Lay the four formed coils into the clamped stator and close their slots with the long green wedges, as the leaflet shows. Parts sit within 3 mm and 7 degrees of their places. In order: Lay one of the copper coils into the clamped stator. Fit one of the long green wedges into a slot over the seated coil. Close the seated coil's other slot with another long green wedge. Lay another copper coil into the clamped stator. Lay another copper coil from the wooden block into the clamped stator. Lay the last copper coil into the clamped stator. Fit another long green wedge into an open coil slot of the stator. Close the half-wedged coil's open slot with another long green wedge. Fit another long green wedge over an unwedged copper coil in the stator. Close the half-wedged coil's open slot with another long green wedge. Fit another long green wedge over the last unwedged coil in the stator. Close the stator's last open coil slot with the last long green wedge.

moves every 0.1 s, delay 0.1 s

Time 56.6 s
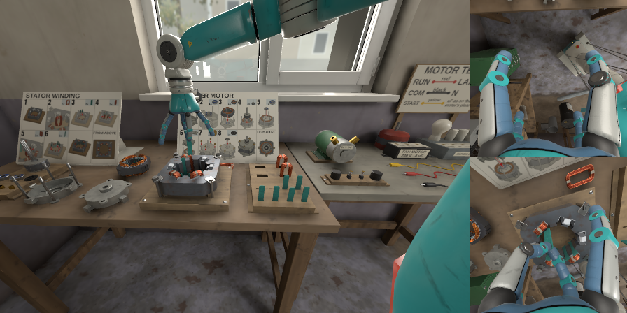C526 R467539358500600500548500412000t500496621i576500622m500506623r424500622e534469336 L408469267500600499574500567126t500573623i573500623m500427623r427500623e392440201 E459526

R499504503494500496500
R499506504494500496500
R499506503495500497500
R500505501
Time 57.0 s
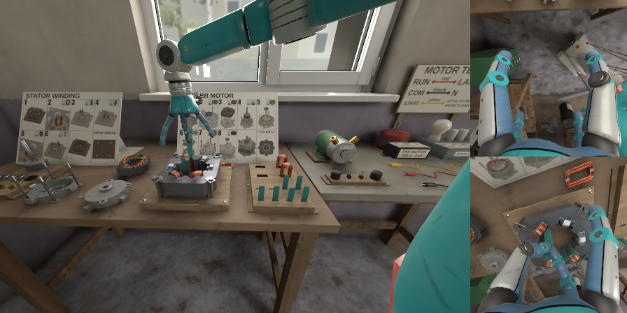C526 R467541359504600493548492412000t500496621i576500622m500506623r424500622e529472334 L408469267500600499574500567126t500573623i573500623m500427623r427500623e393440201 E459526

R501504499
R501503499
R500502499
R500501499
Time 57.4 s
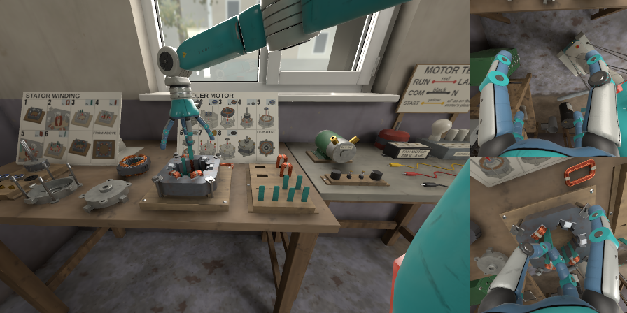C526 R466544360506599491547489413000t500496621i576500622m500506623r424500622e527475333 L408469267500600499574500567126t500573623i573500623m500427623r427500623e392440201 E459526

hold
R501498500
hold
R501499499t500522483i499500500m500466467
